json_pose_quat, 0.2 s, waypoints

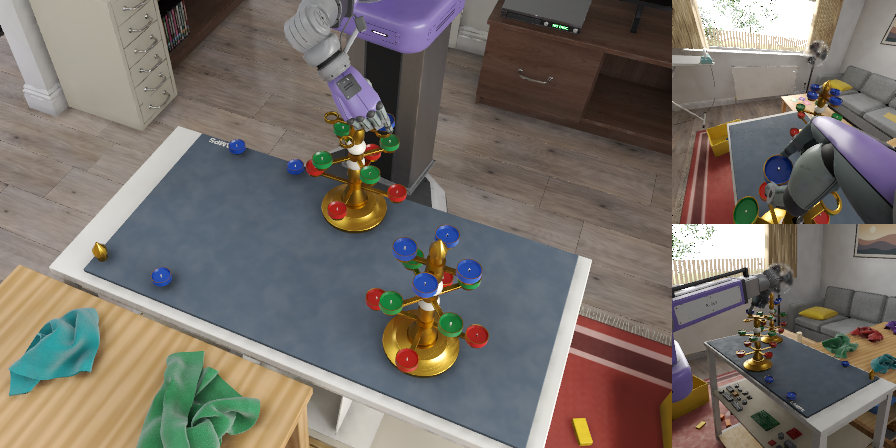R 516 316 299, -42 28 -86, 58 81 -2, 18, tips 15 18 122, 15 70 123, 7 33 74, -8 29 67, -17 31 59. Base. Camera 1427 774 1163, -56 -35 -76, -53 85 0
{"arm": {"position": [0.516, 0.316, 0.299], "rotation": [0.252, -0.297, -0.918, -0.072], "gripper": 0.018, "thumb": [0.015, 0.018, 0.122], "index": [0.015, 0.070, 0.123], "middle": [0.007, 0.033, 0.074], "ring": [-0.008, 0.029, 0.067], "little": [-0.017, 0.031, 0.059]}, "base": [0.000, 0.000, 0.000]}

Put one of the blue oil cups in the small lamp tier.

{"arm": {"position": [0.516, 0.316, 0.290], "gripper": 0.003, "thumb": [0.016, 0.024, 0.121], "index": [0.016, 0.063, 0.122], "middle": [0.007, 0.033, 0.073], "ring": [-0.008, 0.030, 0.065], "little": [-0.016, 0.031, 0.060]}}
